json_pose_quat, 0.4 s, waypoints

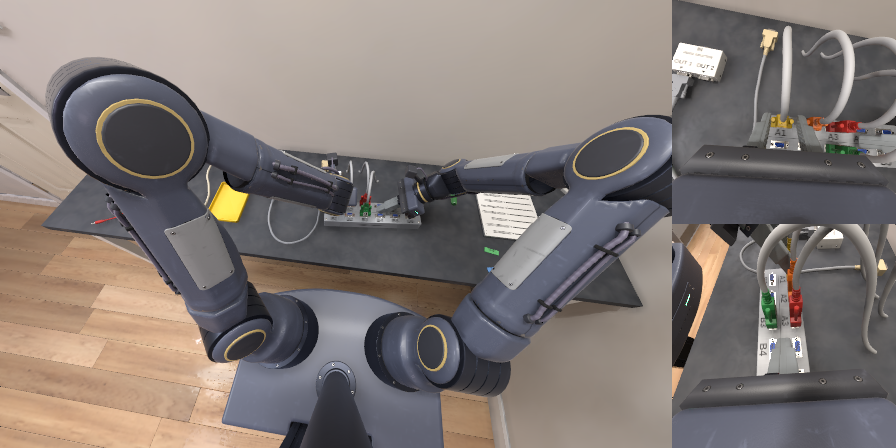R 434 -79 850, -7 72 -69, 99 11 1, 0. L 435 65 882, 57 6 -82, 11 -99 0, 37. Camera 35 9 1433, 49 7 -87, 14 -99 0
{"right": {"position": [0.434, -0.079, 0.850], "rotation": [0.291, -0.612, -0.686, -0.266], "gripper": 0.000}, "left": {"position": [0.435, 0.065, 0.882], "rotation": [0.016, -0.953, -0.051, -0.300], "gripper": 0.037}}

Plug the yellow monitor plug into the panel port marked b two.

{"right": {"position": [0.432, -0.079, 0.836], "rotation": [0.282, -0.615, -0.690, -0.257]}, "left": {"rotation": [0.016, -0.953, -0.051, -0.299], "gripper": 0.000}}
